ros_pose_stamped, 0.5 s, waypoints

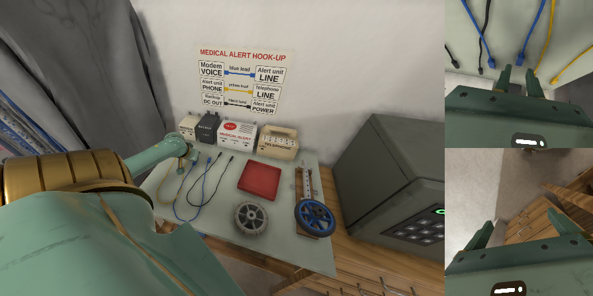R 374 -319 775, 0 0 -100, 0 100 0, 110. L 374 544 845, 44 25 -86, -50 87 0, 30. Base. Head 47 43. Camera 112 60 1411, 50 53 -68, 73 -69 0
right_pose: {position: {x: 0.3744, y: -0.3191, z: 0.7754}, orientation: {x: 0.000, y: -1.000, z: 0.000, w: 0.000}}
right_gripper: {position: 0.1100}
left_pose: {position: {x: 0.3740, y: 0.5444, z: 0.8452}, orientation: {x: -0.248, y: 0.933, z: 0.066, w: 0.253}}
left_gripper: {position: 0.0300}
base: {forward: 0.0000, left: 0.0000, turn_left: 0.000}
head: {pan: 0.812, tilt: 0.750}

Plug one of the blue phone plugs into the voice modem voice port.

right_pose: {position: {x: 0.3741, y: -0.3191, z: 0.7749}, orientation: {x: 0.000, y: -1.000, z: 0.000, w: 0.000}}
left_pose: {position: {x: 0.3771, y: 0.5444, z: 0.8396}, orientation: {x: -0.251, y: 0.932, z: 0.067, w: 0.253}}
base: {forward: 0.0002, left: -0.0005, turn_left: -0.001}
